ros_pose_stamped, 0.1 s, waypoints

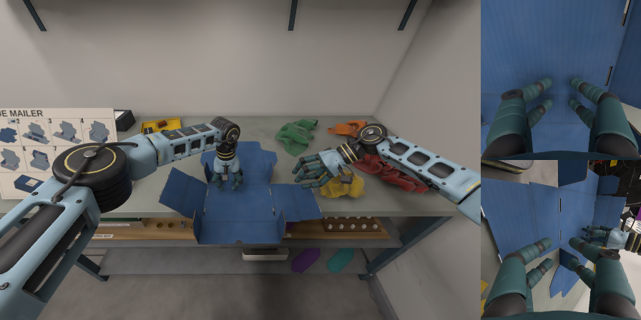R 542 -195 905, -1 74 -67, -1 67 74, 23, tips 19 -20 131, 19 20 131, -19 19 131, -19 -20 131. L 578 44 838, 0 0 -100, -1 100 0, 24, tips 19 21 131, 19 -20 131, -19 -20 131, -19 20 131. Base. Camera 137 -2 1329, 76 0 -65, 0 -100 0
right_pose: {position: {x: 0.5421, y: -0.1954, z: 0.9047}, orientation: {x: 0.006, y: -0.914, z: -0.405, w: 0.001}}
right_gripper: {position: 0.0231}
right_thumb: {thumb_x: 0.0186, thumb_y: -0.0197, thumb_z: 0.1311}
right_index: {index_x: 0.0186, index_y: 0.0196, index_z: 0.1311}
right_middle: {middle_x: -0.0186, middle_y: 0.0194, middle_z: 0.1307}
right_ring: {ring_x: -0.0186, ring_y: -0.0202, ring_z: 0.1311}
left_pose: {position: {x: 0.5784, y: 0.0442, z: 0.8378}, orientation: {x: -0.007, y: 1.000, z: 0.000, w: 0.001}}
left_gripper: {position: 0.0243}
left_thumb: {thumb_x: 0.0185, thumb_y: 0.0205, thumb_z: 0.1312}
left_index: {index_x: 0.0186, index_y: -0.0200, index_z: 0.1311}
left_middle: {middle_x: -0.0186, middle_y: -0.0201, middle_z: 0.1309}
left_ring: {ring_x: -0.0186, ring_y: 0.0201, ring_z: 0.1312}
base: {forward: 0.0000, left: 0.0000, turn_left: 0.000}

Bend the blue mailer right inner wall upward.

right_pose: {position: {x: 0.4680, y: -0.2486, z: 0.8931}, orientation: {x: 0.007, y: -0.914, z: -0.406, w: 0.007}}
right_gripper: {position: 0.0239}
right_thumb: {thumb_x: 0.0186, thumb_y: -0.0199, thumb_z: 0.1311}
right_index: {index_x: 0.0186, index_y: 0.0201, index_z: 0.1307}
right_middle: {middle_x: -0.0186, middle_y: 0.0196, middle_z: 0.1305}
right_ring: {ring_x: -0.0186, ring_y: -0.0195, ring_z: 0.1316}
left_pose: {position: {x: 0.5785, y: 0.0449, z: 0.8318}, orientation: {x: -0.005, y: 1.000, z: -0.001, w: 0.000}}
left_gripper: {position: 0.0257}
left_thumb: {thumb_x: 0.0178, thumb_y: 0.0213, thumb_z: 0.1320}
left_index: {index_x: 0.0186, index_y: -0.0215, index_z: 0.1312}
left_middle: {middle_x: -0.0186, middle_y: -0.0203, middle_z: 0.1311}
left_ring: {ring_x: -0.0186, ring_y: 0.0207, ring_z: 0.1318}
base: {forward: -0.0002, left: 0.0000, turn_left: 0.000}
